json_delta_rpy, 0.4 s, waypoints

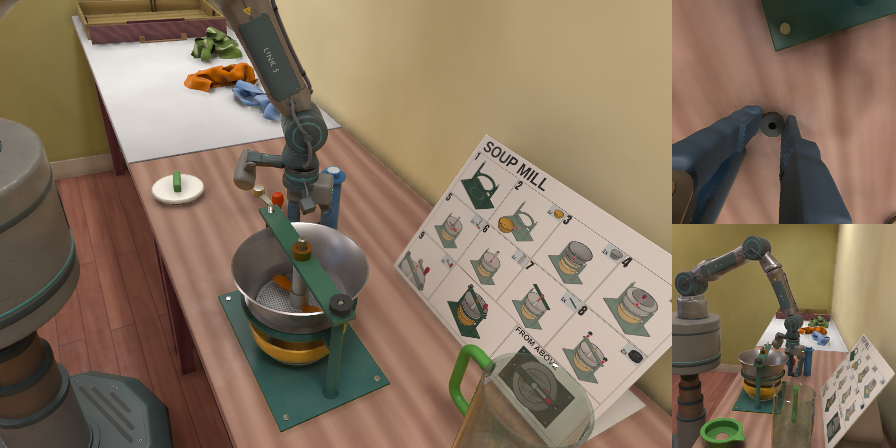R 467 -358 792, 0 0 -100, -55 83 0, 29. Camera -125 -855 1413, 66 45 -60, 61 -79 8

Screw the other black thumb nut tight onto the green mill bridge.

{"arm": {"position": {"x": -0.3, "y": -0.6, "z": 11.2}, "rotation": {"roll": -0.2, "pitch": 0.0, "yaw": 0.0}, "grip": 0.00}}
